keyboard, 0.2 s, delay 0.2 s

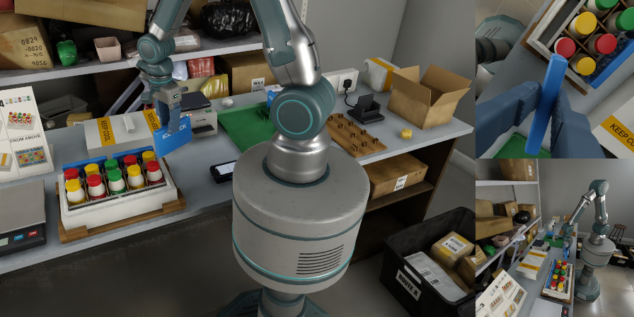R -208 559 942, 0 100 2, -74 -1 68, 19. Base. Camera 790, 1 58 81, 100 -1 0

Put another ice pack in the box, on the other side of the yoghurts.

> a38 s28 e5 x10
